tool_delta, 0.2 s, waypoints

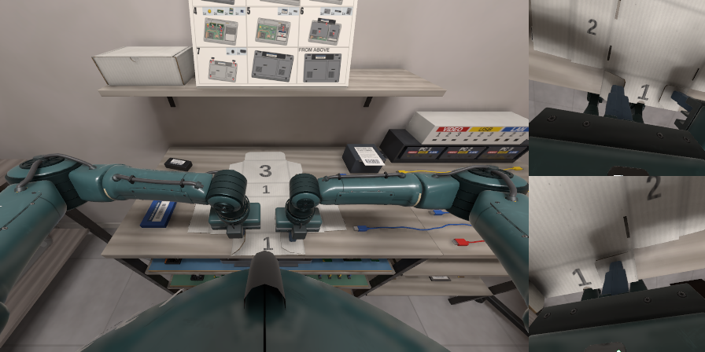R 83 494 241, 0 100 0, 100 0 1, 0. L -64 445 235, 0 99 16, 100 0 2, 0. Base. Head 0 45. Camera 1314, 0 71 71, 100 0 0

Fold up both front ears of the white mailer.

R500500487500500500500 L505478475499529500538 B500500500 E500500
